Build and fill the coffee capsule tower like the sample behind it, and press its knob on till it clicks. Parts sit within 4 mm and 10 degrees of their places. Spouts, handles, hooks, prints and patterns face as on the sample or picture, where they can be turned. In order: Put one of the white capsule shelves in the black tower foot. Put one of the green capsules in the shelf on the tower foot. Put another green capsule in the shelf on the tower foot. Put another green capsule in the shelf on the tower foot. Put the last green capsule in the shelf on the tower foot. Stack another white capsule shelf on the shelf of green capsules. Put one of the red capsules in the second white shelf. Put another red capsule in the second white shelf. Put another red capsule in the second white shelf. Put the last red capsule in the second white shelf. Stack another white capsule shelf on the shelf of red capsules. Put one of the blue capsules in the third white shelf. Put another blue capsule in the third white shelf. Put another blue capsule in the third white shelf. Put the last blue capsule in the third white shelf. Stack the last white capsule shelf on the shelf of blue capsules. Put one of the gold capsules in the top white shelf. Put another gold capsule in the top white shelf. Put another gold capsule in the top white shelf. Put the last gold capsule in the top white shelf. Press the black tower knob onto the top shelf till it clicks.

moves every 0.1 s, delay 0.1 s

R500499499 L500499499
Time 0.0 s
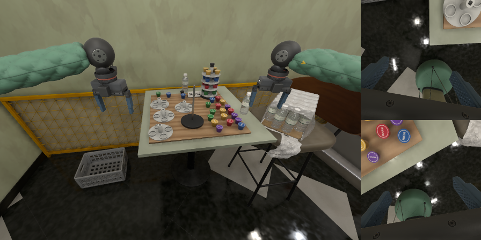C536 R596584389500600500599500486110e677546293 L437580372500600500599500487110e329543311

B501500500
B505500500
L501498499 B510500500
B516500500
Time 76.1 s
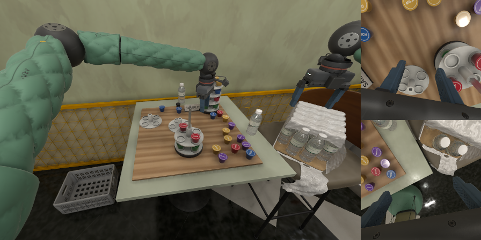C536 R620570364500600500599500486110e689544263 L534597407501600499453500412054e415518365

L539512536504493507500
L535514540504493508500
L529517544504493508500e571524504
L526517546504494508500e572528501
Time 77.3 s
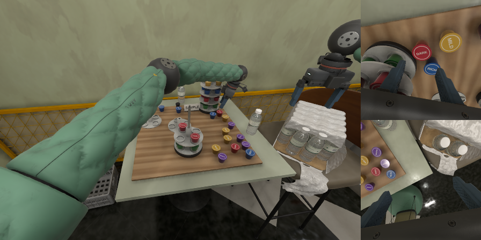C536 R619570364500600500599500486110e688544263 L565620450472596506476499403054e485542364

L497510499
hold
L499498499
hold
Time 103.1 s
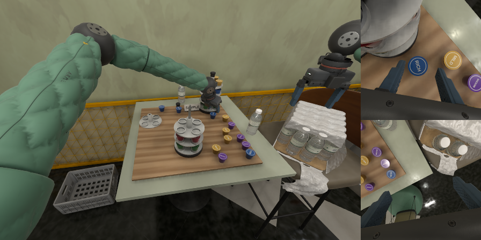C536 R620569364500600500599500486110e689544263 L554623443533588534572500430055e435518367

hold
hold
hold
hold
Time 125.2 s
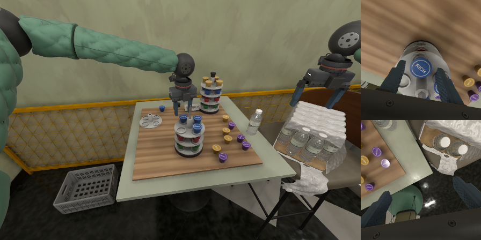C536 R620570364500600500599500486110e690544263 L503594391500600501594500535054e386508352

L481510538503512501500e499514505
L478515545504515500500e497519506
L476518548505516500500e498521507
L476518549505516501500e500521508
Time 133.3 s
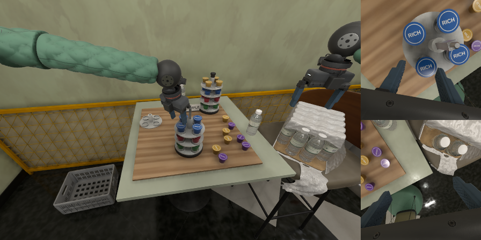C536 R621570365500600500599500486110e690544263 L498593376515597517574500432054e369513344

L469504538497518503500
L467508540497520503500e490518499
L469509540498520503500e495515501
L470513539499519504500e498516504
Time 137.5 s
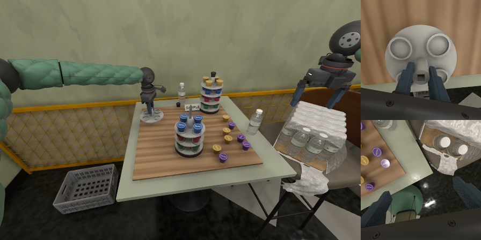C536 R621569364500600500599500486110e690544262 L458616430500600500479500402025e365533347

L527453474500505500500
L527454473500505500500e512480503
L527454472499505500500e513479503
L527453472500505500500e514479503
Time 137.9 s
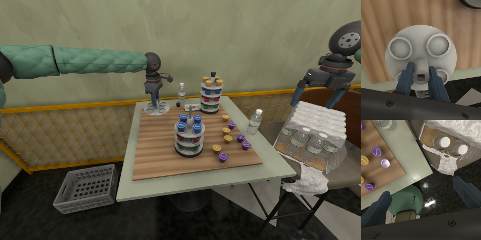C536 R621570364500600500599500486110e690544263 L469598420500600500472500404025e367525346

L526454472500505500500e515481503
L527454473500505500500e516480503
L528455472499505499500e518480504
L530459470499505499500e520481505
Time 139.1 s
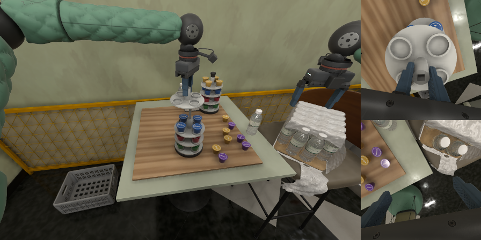C536 R620570365500600500599500486110e689544263 L509566382499600501454500411025e387503350

L502502495
hold
hold
hold
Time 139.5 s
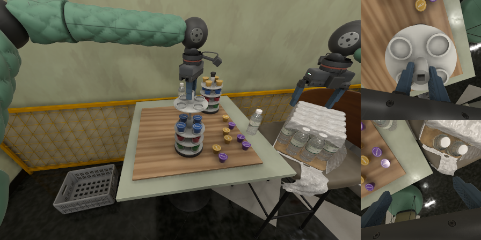C536 R620569364500600500599500486110e690544263 L512568379500600500453500411025e388503351

L499500499
L498502499
L498504499
L498504499
L498504499
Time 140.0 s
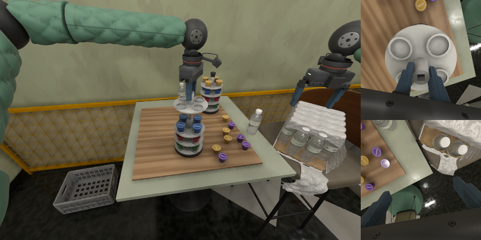C536 R620569364500600500599500486110e689544263 L511569379500600500454500411025e388504351

L499505499
L499505499
L499505499
L499504499
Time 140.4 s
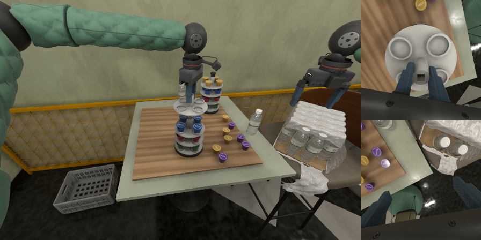C536 R620569364500600500599500486110e690544263 L511571379500600500454500411025e388505351

L499503499
L499502499
hold
hold
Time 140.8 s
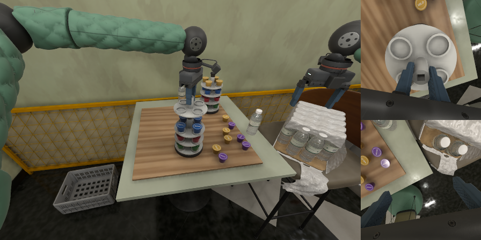C536 R620569364500600500599500486110e690544263 L511573379500600500453500411025e388506352

hold
hold
L499505499
L499513499
L498523499e505511507
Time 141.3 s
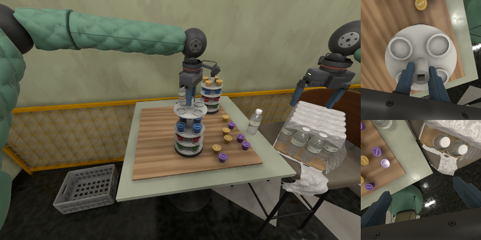C536 R620569364500600500599500486110e689544263 L511575380500600500453500411025e388507352

L498527499
L499522499
L499512499501500500519
L499504499
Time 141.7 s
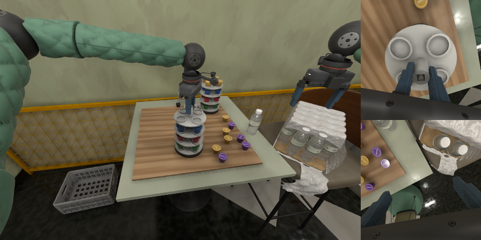C536 R620570364500600500599500486110e690544263 L511585379500600500453500411025e388511354

hold
hold
L499499499
hold
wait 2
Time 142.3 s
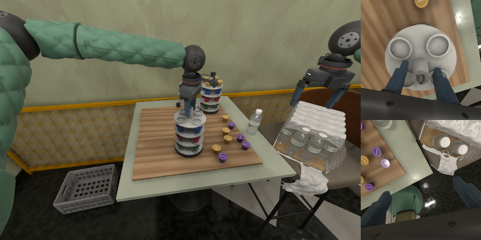C536 R620570364500600500599500486110e690544263 L511586380500600500453500412044e389511354

L499488499
L499475499500501500500e503493499
L499460499500503500500e504485496
L499450499501506501500e505481494
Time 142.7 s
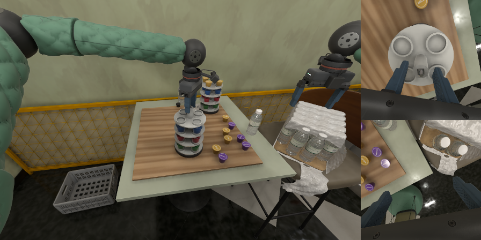C536 R620570364500600500599500486110e690544263 L511580379500600500453500412044e388510353

L498444499502510502500e507480494
L499445500502512503510e509481495
L502453503501512503500e513484498
L507462506501511502500e517488501
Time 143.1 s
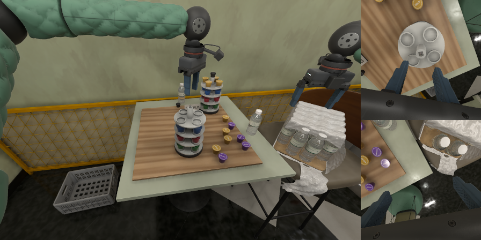C536 R620570364500600500599500486110e690544263 L511558380497600503441500420050e389501350

L512480511501509502500
L517494516502508502500
L522512521502509502500
L527525525503512502500
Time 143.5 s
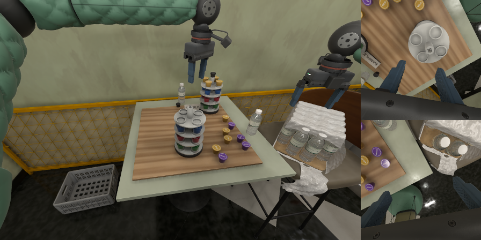C536 R620570365500600500599500486110e689544263 L517552385494600505431500428054e396497351

L528535527503514502500e537519521
L528538527504515502500e537520520
L528539526504515502500e537522519
L528539525504515502500e537524518
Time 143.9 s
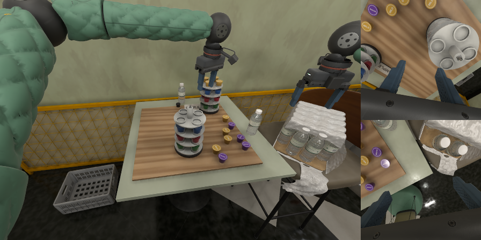C536 R620570364500600500599500486110e689544263 L529567397492599510418499443054e409503358

L528540526504515501500e536526517
L528541527504515501500
L528541527505515501500
L529540526505515501500
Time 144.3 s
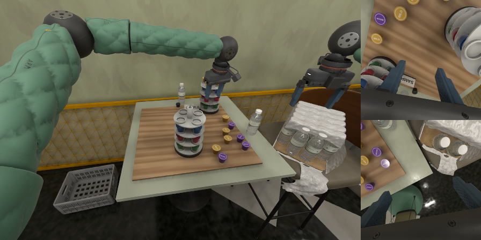C536 R620570364500600500599500486110e689544263 L541583408493598516408499462054e422511364

L529540527505515500500e537529512
L528539527504515500500e536528510
L528539526505515500500e537530509
L530541526505515500500e537534508
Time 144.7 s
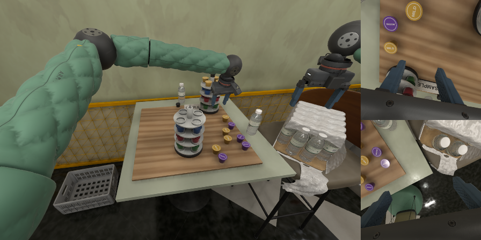C536 R620570364500600500599500486110e689544263 L553600419495597522402499482054e434521368

L529540527505515500500e537536507
L528538527504514499500e536537506
L527534525504512499500e536536504
L523527521504510499500e533530502
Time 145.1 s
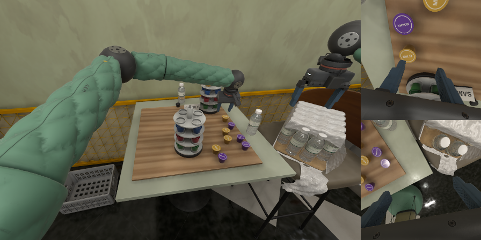C536 R620570364500600500599500486110e689544263 L565617430500596528400500502054e447533371

L517520516503507499500
L510513511
L505506505
hold
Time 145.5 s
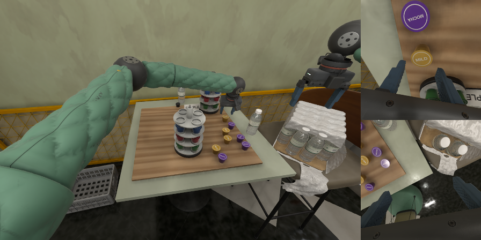C536 R620570364500600500599500486110e689544263 L572625436503595530401500510054e455541371

hold
hold
hold
L498505500
L498512500
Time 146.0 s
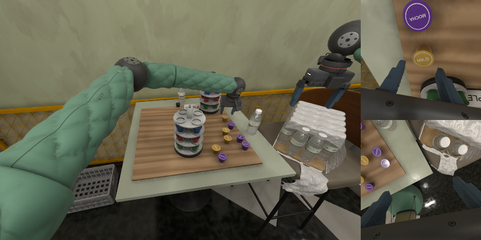C536 R620570364500600500599500486110e689544263 L572625436503595531401500510054e456542371

L498517499
L499515499
L498512499
L498507499
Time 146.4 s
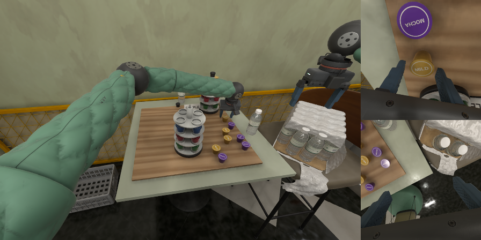C536 R620570364500600500599500486110e689544263 L572632437503595531401500510054e456545372

L499502499
Le511504499
hold
L499498500500499500485
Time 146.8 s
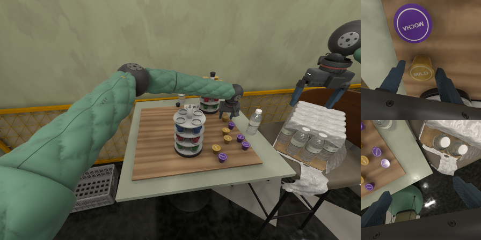C536 R620570364500600500599500486110e689544263 L572634436503595531401500510054e457547372

hold
L499499499500500500500
hold
L498496499500500500496
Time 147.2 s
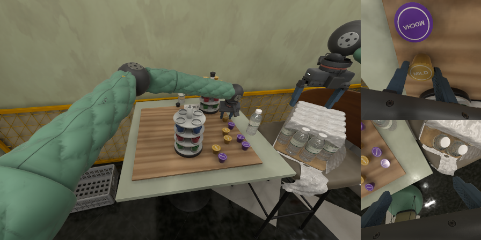C536 R620570364500600500599500486110e689544263 L572634437503595530400500510042e457546372

L497488498500499500500
L496478496500497500500
L494472494501491500500
L491470492500485500500
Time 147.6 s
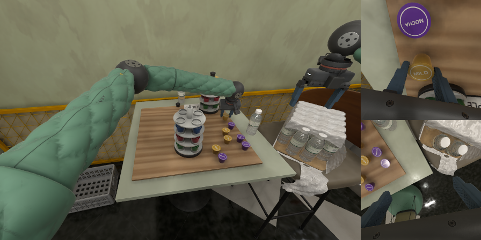C536 R620570364500600500599500486110e689544263 L571629436502595531400500506041e456544371

L490473490500482500500
L489477490500481500500e507490498
L489480489500480500500e507488497
L488482488500480500500
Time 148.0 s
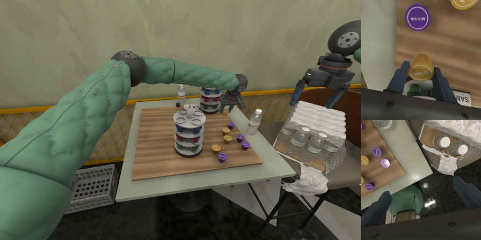C536 R620570364500600500599500486110e689544263 L567619432494595531402500481041e455537371

L487483487500480500500
L486484486499480500500
L486484487499480500500
L486484487500481500500
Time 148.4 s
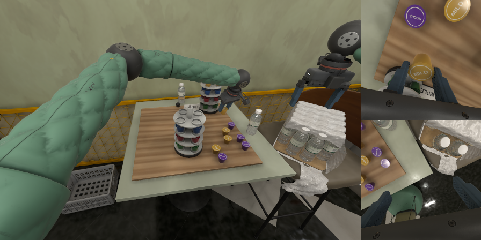C536 R620570364500600500599500486110e689544263 L562613427486595527411500454041e453531370

L486484486500481501500e504493498
L486485485500481501500e504493498
L486485485500480500500e503495499
L486485485500480500500e500497499
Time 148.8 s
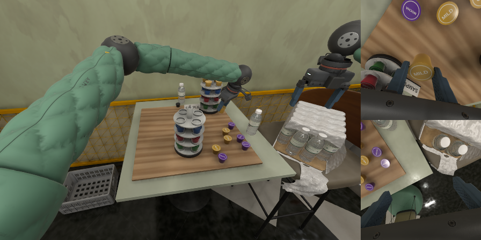C536 R620570364500600500599500486110e689544263 L557607422479595523427500431041e451526369

L486485486499480500500e501498499
L486485486500480500500e500498499
L486485485500481500500e499497499
L486485485500481500500e498496499
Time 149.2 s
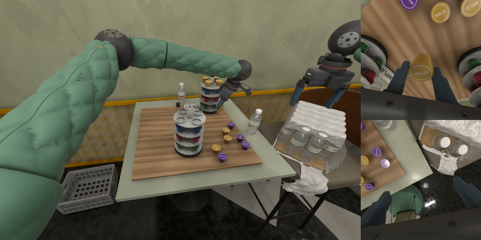C536 R620570364500600500599500486110e689544263 L552601416473595516449501414041e448522368

L485485485499480500500
L486485485499480500500
L486486486500481500500
L486485486500480500500
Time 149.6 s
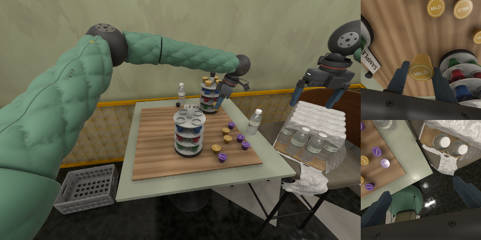C536 R620570364500600500599500486110e689544263 L546596410470595508475500403041e444518368

L486485486500480500500e496496499
L486485485500480500500e495494498
L486485484500481500500
L486486485499481500500
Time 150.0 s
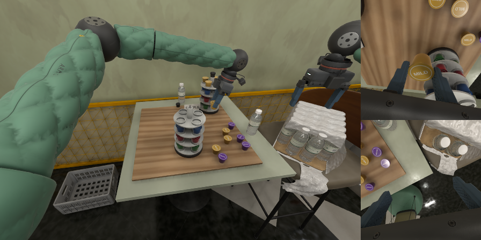C536 R620570364500600500599500486110e689544263 L541591405469595500503501400041e439515366

L487486486499481500500
L487486486500480500500
L486485485500480500500e491495498
L485486485500480500500e490494497
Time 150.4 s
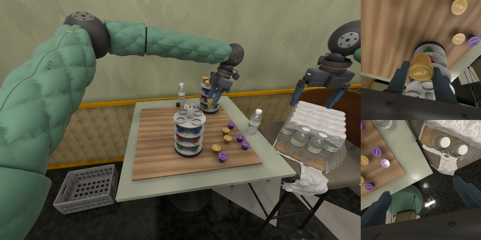C536 R620570364500600500599500486110e689544263 L536585399471595491531500405041e433512365

L485487484500481500500e490494497
L485488485500481500500
L484489485499481500500
L483491485499480500500
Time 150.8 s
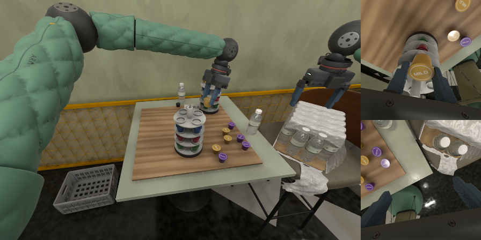C536 R620570364500600500599500486110e689544263 L530581393474595483556501417041e426507363

L481497484500481500500
L480501484500481500500e480501497
L482505486500486500500e484502498
L485506489500491500500e490504500
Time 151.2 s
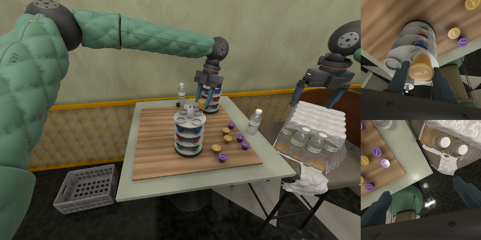C536 R620570364500600500599500486110e689544263 L523580387480595477576500435041e416506361

L492504494
hold
L499499499
hold
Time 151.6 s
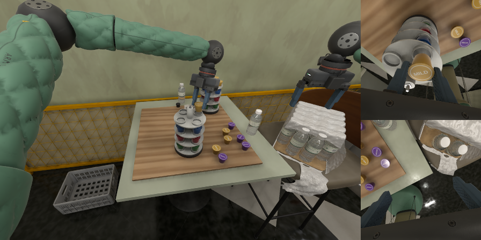C536 R620570364500600500599500486110e689544263 L521582385481595476579500439041e412506360

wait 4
L499498499
hold
hold
L498501499500503500500
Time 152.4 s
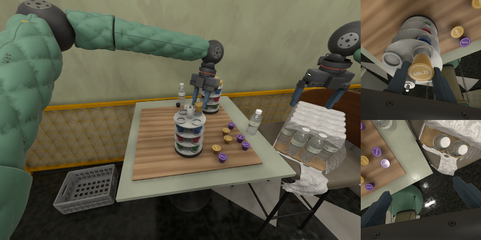C536 R620570364500600500599500486110e689544263 L520582385481595476579500438041e412506360

L498504499500506500500
L498507500500507500500
L498507500500506500500
L498506499
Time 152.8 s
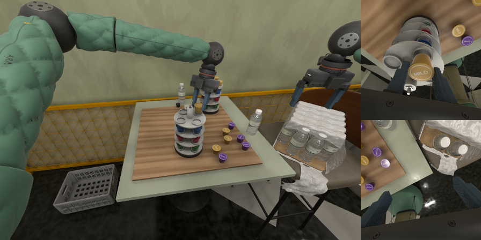C536 R620570364500600500599500486110e689544263 L520584385479595477575500433041e412507361

L499505499
L499504499
L499502499500501499514
hold
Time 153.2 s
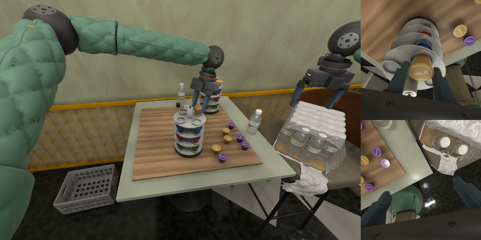C536 R620570364500600500599500486110e689544263 L520587385478595478573500431041e413509361

L499499499500500500500
hold
L499497499
L501490500
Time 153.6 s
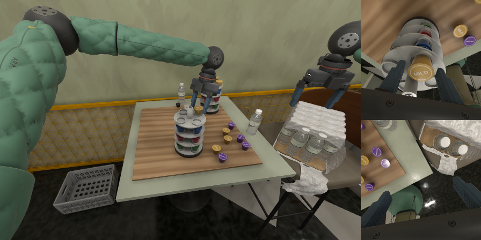C536 R620570364500600500599500486110e689544263 L520587385478595478572500431055e413509362

L504483503e511495500
L512480508501499499500
L519483513502499498500
L524492512503498497500
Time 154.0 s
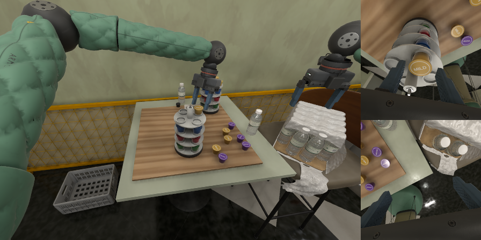C536 R620570364500600500599500486110e689544263 L523582387479595478573500431055e415506361

L526504509504498497500
L527519504504497496500e526513509
L529530498505497495500e525515509
L529537495506497495500e524520510
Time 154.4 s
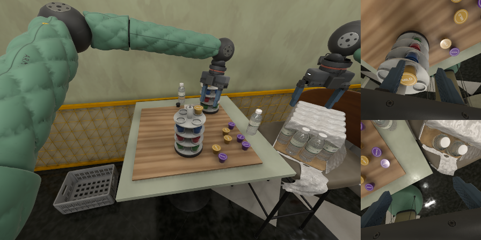C536 R620570364500600500599500486110e689544263 L534583391484597482575500434055e423508363

L530541493506497495500e525522510
L529543493506496495500e525524510
L529542493506496495500e526523509
L529542493506496495500e528525509
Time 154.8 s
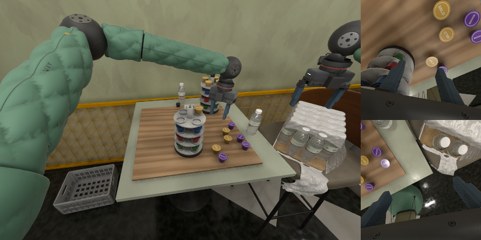C536 R620570364500600500599500486110e689544263 L546600389491599489578500437055e431514366

L529541493506496495500e529525508
L525537496506497495500e525522506
L520532498505498496500
L514523499504498497500
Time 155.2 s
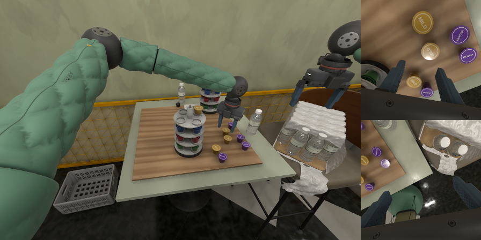C536 R620570364500600500599500486110e689544263 L558618387497600497581500442055e441521369

L509515499
L503506500
hold
hold
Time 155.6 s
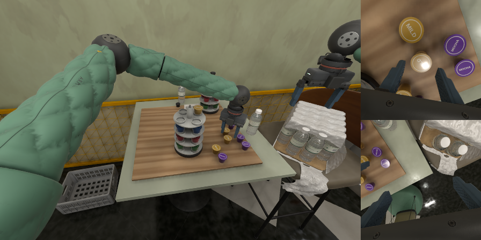C536 R620570364500600500599500486110e689544263 L562625387500600500582500443055e445525369

hold
L499505499
L499512499
L499517498500501500500
L500516499e509515503
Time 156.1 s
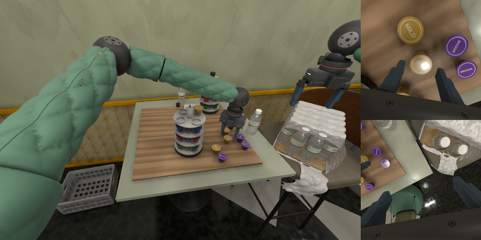C536 R620570364500600500599500486110e689544263 L562628387500600500582500443055e445527370

L499512499e509511502
L499507499
hold
hold
